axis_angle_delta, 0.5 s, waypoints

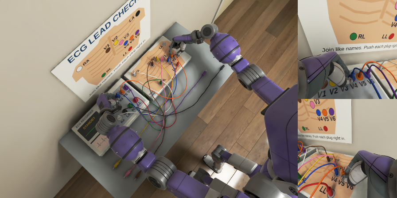R 673 -256 58, -4 58 -81, 100 7 0, 4, tips 21 34 124, 16 60 125, 7 45 62, -10 43 55. L 738 131 72, 1 -59 -81, -100 -4 2, 7, tips 15 -31 125, 16 -61 126, 6 -44 74, -10 -40 66. Base. Camera 401 243 1054, 20 -21 -96, -75 -66 -1

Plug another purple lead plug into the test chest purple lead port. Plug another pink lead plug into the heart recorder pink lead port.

right position: -1.8 -2.3 3.3; rotation: -1.00 -0.08 -0.04 8.5; gripper: 0.5; thumb: -0.4 -0.2 0.1; index: 0.0 0.1 0.1; middle: 0.0 -0.1 0.8; ring: 0.0 -0.3 0.9
left position: -2.9 4.3 3.0; rotation: 1.00 -0.03 0.01 8.5; thumb: 0.0 0.0 0.0; index: 0.0 0.0 0.0; middle: 0.0 0.0 0.0; ring: 0.0 0.0 0.0
base: 0.0 0.0 0.0
